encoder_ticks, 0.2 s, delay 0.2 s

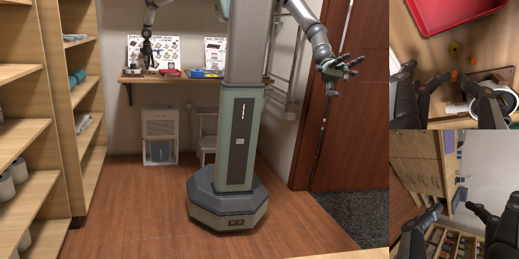R joints -42 24 -126 63 -4 -14 -58, -694 -149 1045, -92 25 -30, -32 -6 95, 44, tips 0 -31 145, 23 102 129, 0 30 147, -23 102 129. L joints 73 49 -103 48 -63 9 77, 556 530 915, -1 -1 -100, -97 26 1, 8, tips 0 13 145, 23 -78 145, 0 -12 146, -23 -78 145. Torso joints 914. Base. Camera -1508 470 1220, 92 -14 -37, -14 -99 4
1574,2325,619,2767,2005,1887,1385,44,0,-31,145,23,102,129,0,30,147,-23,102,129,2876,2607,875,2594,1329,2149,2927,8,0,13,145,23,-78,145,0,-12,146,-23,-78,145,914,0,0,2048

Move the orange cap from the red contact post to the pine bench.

1574,2325,619,2767,2005,1887,1385,44,0,-32,145,23,102,130,0,30,146,-23,102,130,2844,2574,871,2534,1355,2168,2913,0,0,10,144,23,-78,145,0,-8,145,-23,-78,145,914,0,0,2048
